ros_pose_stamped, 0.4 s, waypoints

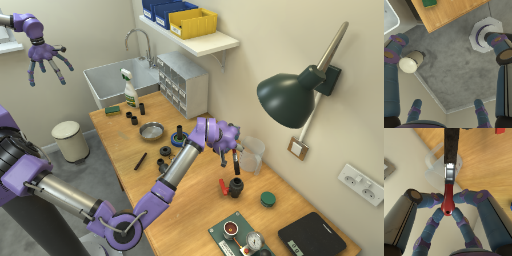R 707 -606 244, 70 -7 -71, 13 99 4, 27, tips 0 -25 178, 26 1 178, 1 22 177, -23 0 177. L 444 405 349, 0 0 -100, 0 -100 0, 195, tips 0 110 179, 110 0 179, 0 -110 179, -110 0 179. Camera 17 -936 968, 59 48 -65, 63 -78 -1
right_pose: {position: {x: 0.7072, y: -0.6056, z: 0.2439}, orientation: {x: 0.068, y: 0.922, z: -0.008, w: 0.381}}
right_gripper: {position: 0.0271}
right_thumb: {thumb_x: 0.0000, thumb_y: -0.0250, thumb_z: 0.1780}
right_index: {index_x: 0.0264, index_y: 0.0011, index_z: 0.1784}
right_middle: {middle_x: 0.0009, middle_y: 0.0217, middle_z: 0.1771}
right_ring: {ring_x: -0.0232, ring_y: -0.0005, ring_z: 0.1772}
left_pose: {position: {x: 0.4442, y: 0.4055, z: 0.3492}, orientation: {x: -1.000, y: 0.000, z: 0.000, w: 0.001}}
left_gripper: {position: 0.1954}
left_thumb: {thumb_x: 0.0000, thumb_y: 0.1098, thumb_z: 0.1788}
left_index: {index_x: 0.1099, index_y: 0.0000, index_z: 0.1788}
left_middle: {middle_x: 0.0000, middle_y: -0.1099, middle_z: 0.1788}
left_ring: {ring_x: -0.1099, ring_y: 0.0000, ring_z: 0.1788}

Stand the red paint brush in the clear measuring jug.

right_pose: {position: {x: 0.7703, y: -0.6226, z: 0.2976}, orientation: {x: 0.247, y: 0.832, z: 0.018, w: 0.496}}
right_gripper: {position: 0.0121}
right_thumb: {thumb_x: 0.0010, thumb_y: -0.0151, thumb_z: 0.1730}
right_index: {index_x: 0.0104, index_y: -0.0078, index_z: 0.1703}
right_middle: {middle_x: -0.0039, middle_y: 0.0155, middle_z: 0.1741}
right_ring: {ring_x: -0.0131, ring_y: 0.0032, ring_z: 0.1722}
left_pose: {position: {x: 0.4441, y: 0.4055, z: 0.3492}, orientation: {x: -1.000, y: 0.000, z: 0.000, w: 0.000}}
